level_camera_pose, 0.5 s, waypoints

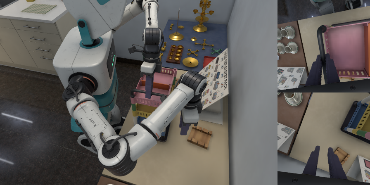R 145 648 398, 0 100 0, 3 0 100, 24. L 13 607 555, -7 97 -24, 28 24 93, 11. Base. Camera 969, -4 73 68, 100 5 0
R536662350500600500503500600024 L503652389493597476528524593011 B500500500

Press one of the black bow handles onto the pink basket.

R536662349500600500503500600024 L503652389493597478528523593033
